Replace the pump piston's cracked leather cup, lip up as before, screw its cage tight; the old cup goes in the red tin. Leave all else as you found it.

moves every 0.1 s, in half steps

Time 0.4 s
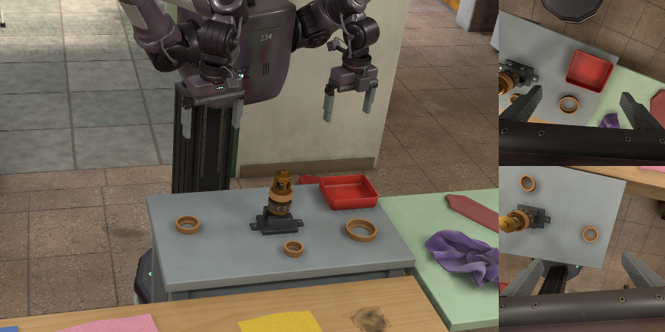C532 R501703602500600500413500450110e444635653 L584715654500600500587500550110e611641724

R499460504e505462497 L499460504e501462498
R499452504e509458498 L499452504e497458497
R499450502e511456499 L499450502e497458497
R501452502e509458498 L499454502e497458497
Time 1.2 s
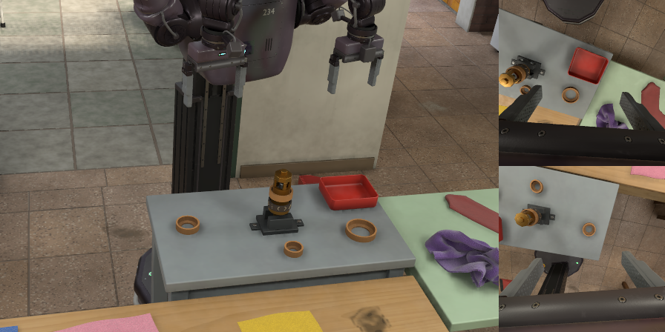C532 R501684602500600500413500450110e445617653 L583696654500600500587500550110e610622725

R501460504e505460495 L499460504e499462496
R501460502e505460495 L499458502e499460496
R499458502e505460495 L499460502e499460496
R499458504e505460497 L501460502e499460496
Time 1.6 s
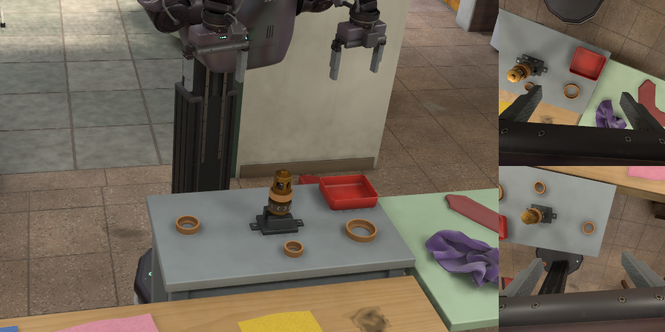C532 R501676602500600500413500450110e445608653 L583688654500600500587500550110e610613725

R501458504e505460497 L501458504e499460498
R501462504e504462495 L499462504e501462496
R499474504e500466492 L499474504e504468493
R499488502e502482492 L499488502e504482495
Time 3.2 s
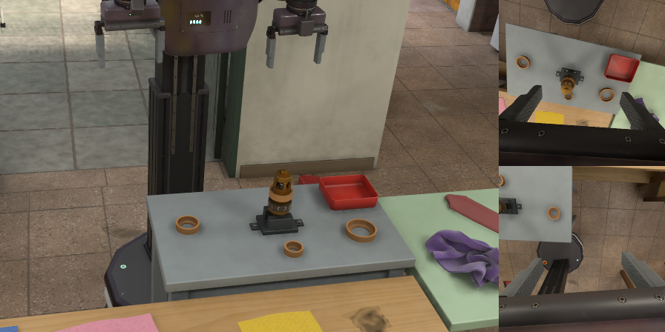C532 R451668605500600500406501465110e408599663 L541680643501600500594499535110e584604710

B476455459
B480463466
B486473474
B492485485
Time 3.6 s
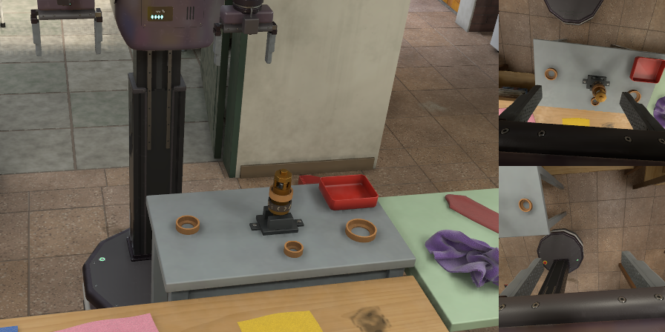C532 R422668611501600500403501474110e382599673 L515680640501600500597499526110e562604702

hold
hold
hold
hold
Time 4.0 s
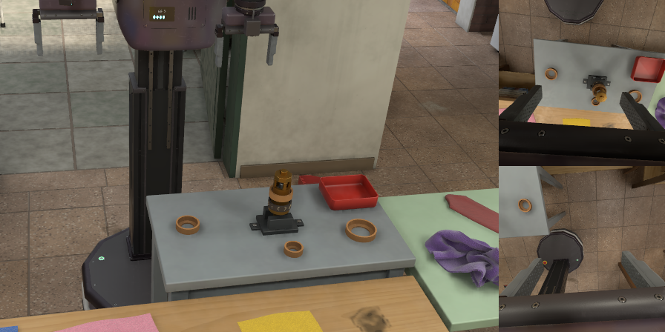C532 R425668610499600500403500474110e381599674 L517680639500600500597500526110e560604701

hold
hold
hold
hold
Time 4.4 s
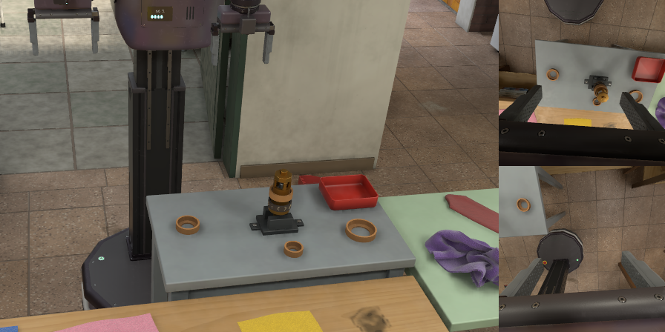C532 R422668611500600500403500474110e380599674 L515680640500600500597500526110e560604701

hold
E501500
E516500
E545501
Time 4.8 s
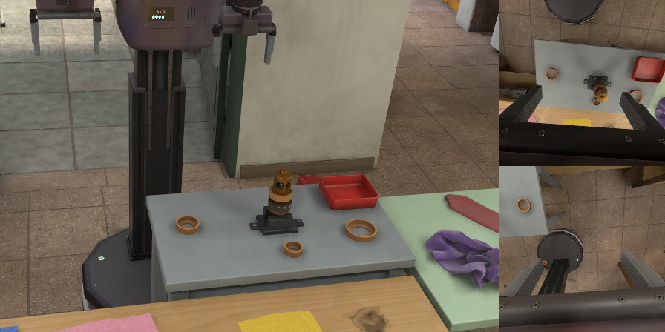C532 R423668611500600500403500474110e380599674 L516680640500600500597500526110e560604701

E578502
E602503
E607503
E593502
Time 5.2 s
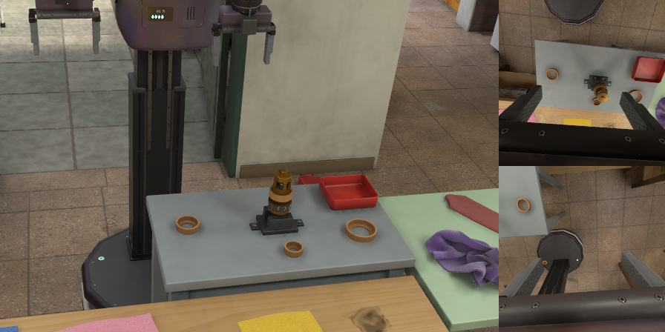C532 R423668611500600500403500474110e380599674 L515680640500600500597500526110e560604701

E562501
hold
hold
hold
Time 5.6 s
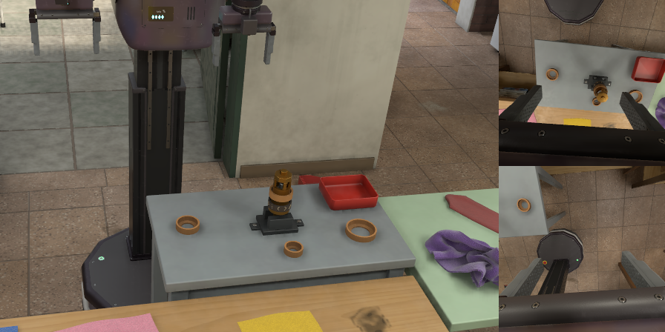C532 R423668611500600500403500474110e380599674 L515680640500600500597500526110e560604701

hold
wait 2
L507510498500520500475e489490504
L513520492500542500500e488488506
L517524490500554500500e493496500
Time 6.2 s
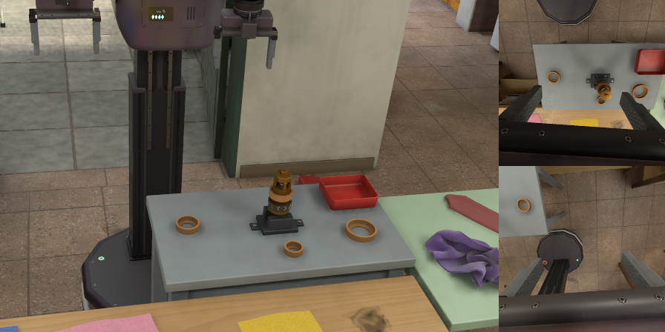C532 R423668611500600500403500474110e380599674 L517682639500600500599500510106e559603702

L518524489499562502500e499504494
L520524487499570502500e503508490
L518526489498576499500e498504489
L517526490498582499500
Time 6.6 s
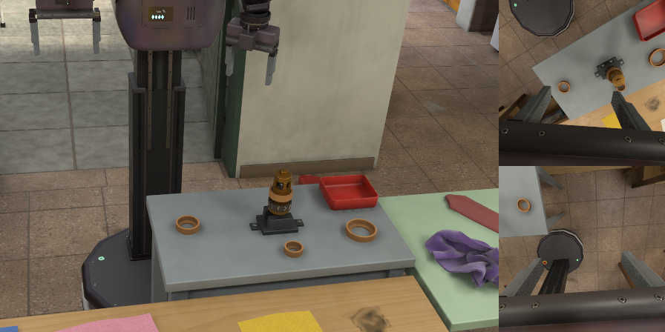C532 R423668611500600500403500474110e380599674 L521688635500600500591500459085e559603701

L517524490500586500500e500508487
L518524489500590500500e507518480
L518524489500596500500e506516482
L518524489500600500500e505516484
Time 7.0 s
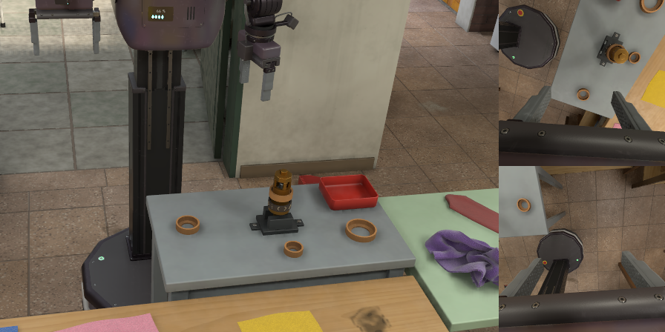C532 R423668611500600500403500474110e380599674 L525694632500600500543500410085e560606699

L518526489498602499500e510522480
L518526489497604500500e507518483
L517524490500606500500e505516484
L517524490500606500500e508524479
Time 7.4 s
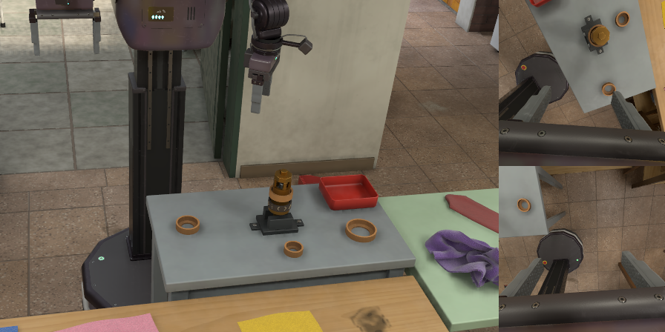C532 R423668611500600500403500474110e380599674 L528699629500600500475500403085e562610695

L517524487500608500500e510526480
L518526489500608500500e505518484
L518524489500608500500e505518484
L517524490497608500500e507524483
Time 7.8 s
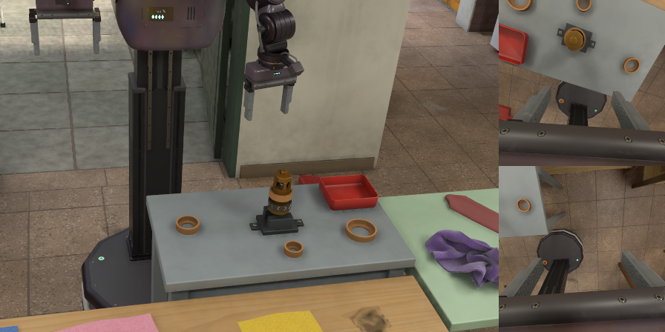C532 R423668611500600500403500474110e380599674 L532705626500600501412500453085e564614692

L517526490497606500500e503520485
L518524489500604500500e503522482
L517524487500602500500e504526481
L517526487500598500500e502522484
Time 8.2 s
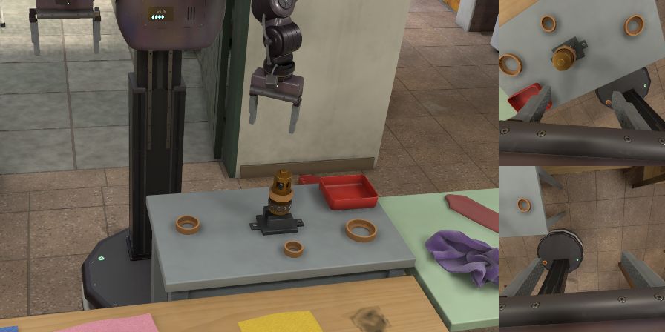C532 R423668611500600500403500474110e380599674 L536711623500600500405500531085e565619689

L517526490498596499500e502522484
L516524489498592499500e503524482
L516524489500586500500e502522484
L518524489500580500500e503526485
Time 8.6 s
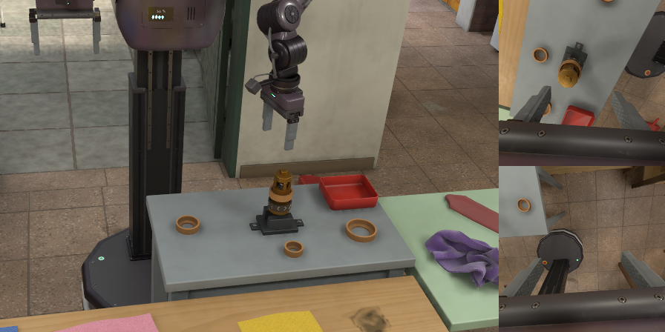C532 R423668611500600500403500474110e380599674 L540717620500600500457500590085e566623687

L518524489500576500500e501522486
L518524489500568500500e495514486
L517524490500560500500e498520486
L513520492500548500500e498520486
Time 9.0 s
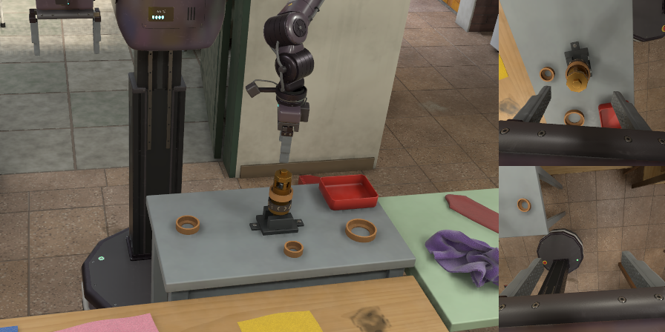C532 R423668611500600500403500474110e380599674 L544723617500600500508500600085e567628684

L510516493500534500500
L507508498500518500500
hold
hold
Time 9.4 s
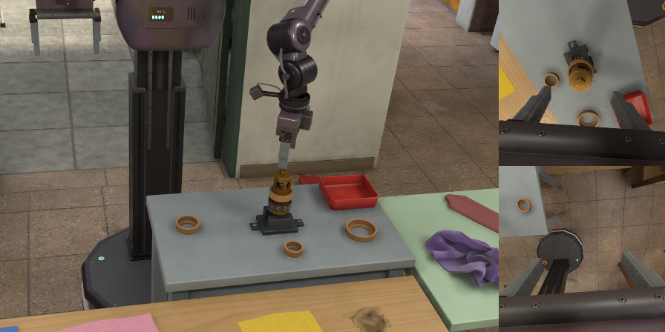C532 R423668611500600500403500474110e380599674 L546726615500600500524500597085e567629683

hold
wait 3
L499498504
hold
L499498504
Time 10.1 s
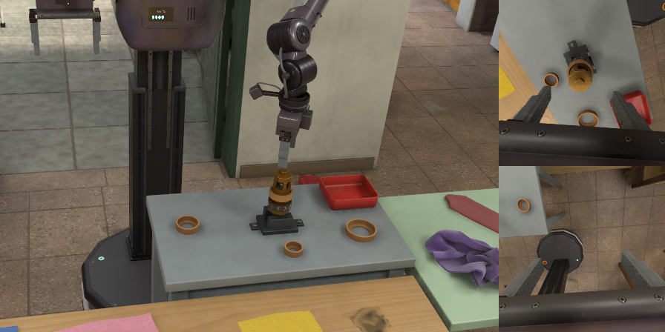C532 R423668611500600500403500474110e380599674 L545725616500600500524500597085e567629683

hold
hold
L499518502500506500480
L498538499499512502500
L498550499499514502500
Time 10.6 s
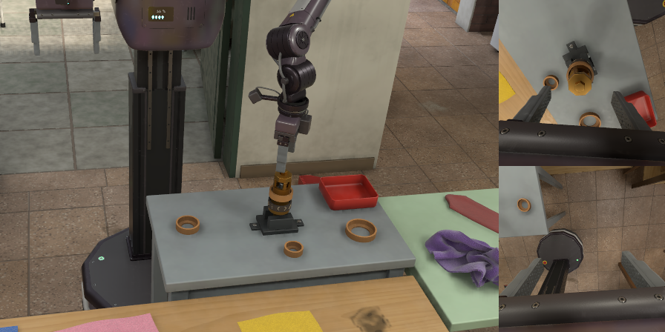C532 R423668611500600500403500474110e380599674 L545730615500600500529500596085e567631682

L498552499498516499500
L499548502498516499500
L499540502500514500500
L500532503500510500500
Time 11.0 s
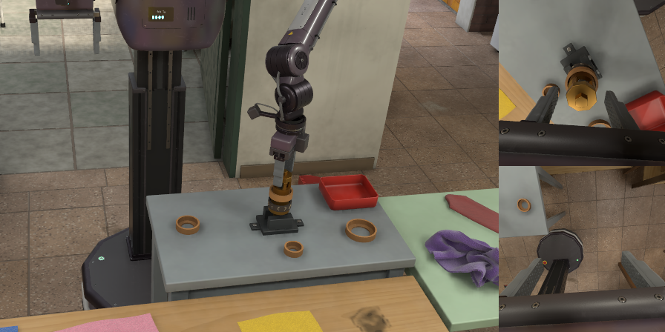C532 R423668611500600500403500474110e380599674 L545740615500600500539500592065e566636679

L500522503500506500500
L500512503
hold
hold
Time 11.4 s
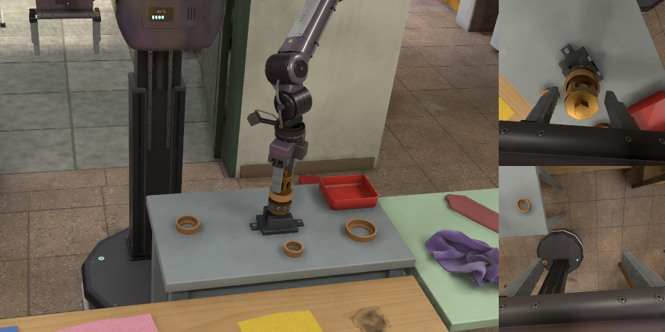C532 R423668611500600500403500474110e380599674 L545744615500600500542500591065e565637678

L499496504498500499469
hold
L499498502
hold
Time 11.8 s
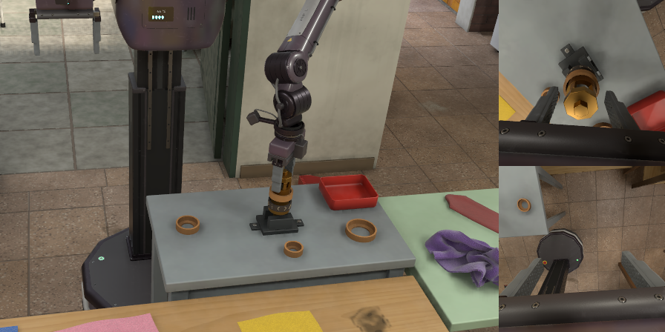C532 R423668611500600500403500474110e380599674 L545744615500600500542500591059e566637679

hold
hold
hold
hold
L500498503499454502500
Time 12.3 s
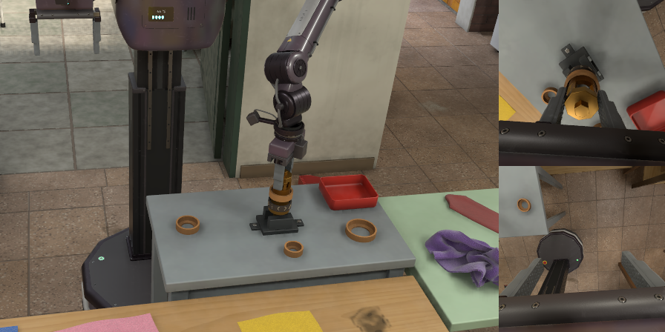C532 R423668611500600500403500474110e380599674 L545744615500600500542500591042e566637678

L502498501499408502500
L502498501499392502500e519542501
L502498501499390502500
L502498504499390502500
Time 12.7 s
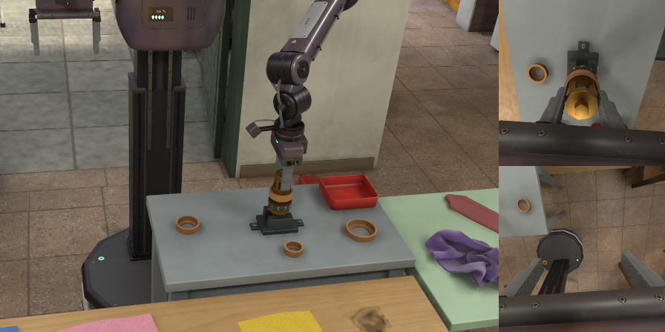C532 R423668611500600500403500474110e380599674 L545744615500600500467500594042e569644679

L502498504500392500500
L502498504500392500500e501520496
L502498504500392500500
L502498504500392500500
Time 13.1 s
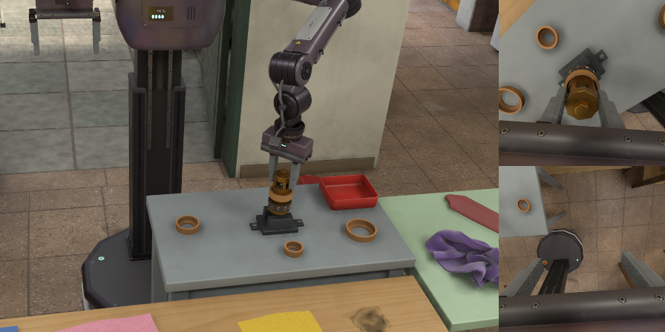C532 R423668611500600500403500474110e380599674 L545744615500600500408500539042e571649680

L502498504500392500500e498514496
L499498504500392500500e494496495
L499498504500392500500
L499498504499392502500e497498498
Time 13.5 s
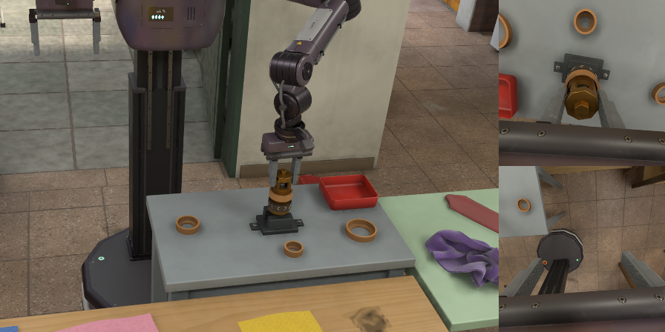C532 R423668611500600500403500474110e380599674 L545744615500600500409500458042e572650680

L499498504499392502500
L499498504499392502500e497498498
L499498504499390502500
L499498504499392502500e497498498
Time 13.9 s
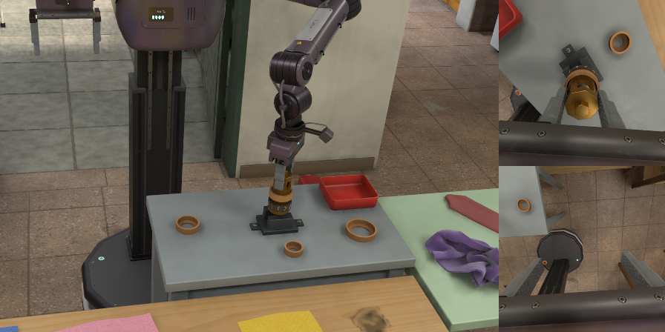C532 R423668611500600500403500474110e380599674 L545743615500600500470500404042e572650680

L499498504499392502500
L499498502500392500500e497500498
L499498502500392500500
L499498502500392500500e497498498
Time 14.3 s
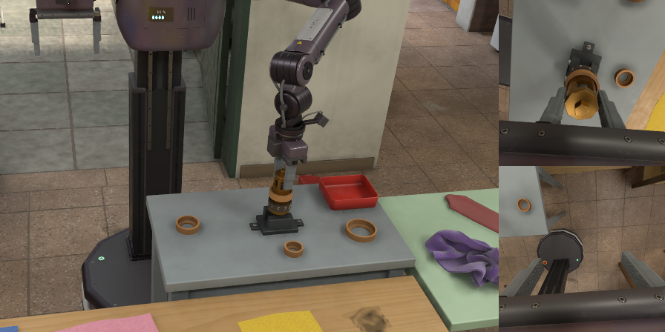C532 R423668611500600500403500474110e380599674 L545743615500600500541500409042e572650680

L499496502500392500500e495494496
L499496502500392500500e495494496
L499496502500392500500
L499496502500390500500e497500498
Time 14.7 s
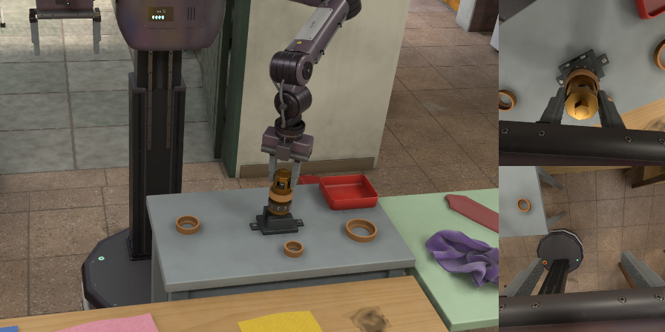C532 R423668611500600500403500474110e380599674 L545743615500600500595500469042e572650680

L502496501500390500500
L502496501500392500500
L502496501500400500500e501516498
L502496501500438500500
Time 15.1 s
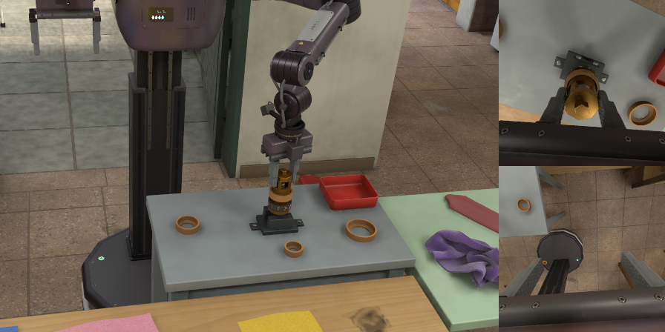C532 R423668611500600500403500474110e380599674 L545743615500600500587500549042e572652680

L502496501500478500500
hold
hold
L500498503
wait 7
L500498503500500500511
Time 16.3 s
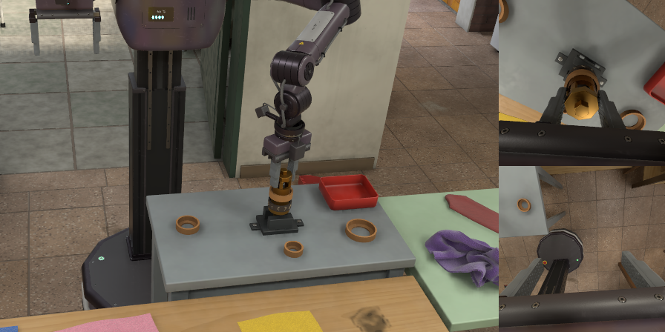C532 R423668611500600500403500474110e380599674 L545743615500600500577500564042e573653680

hold
hold
hold
hold
hold
